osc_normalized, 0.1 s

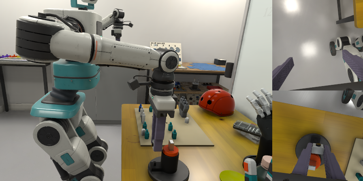R 373 -452 102, 0 1 -100, -5 100 1, 29. L 220 380 275, 0 0 -100, 0 -100 0, 128. Base. Camera 265 -973 432, 7 95 -29, 100 -5 5

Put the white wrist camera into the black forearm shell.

[-0.005, -0.011, -0.059, 0.000, 0.000, 0.000, 0.70, 0.000, 0.000, 0.000, 0.000, 0.000, 0.000, -1.00, 0.000, 0.000, 0.000]
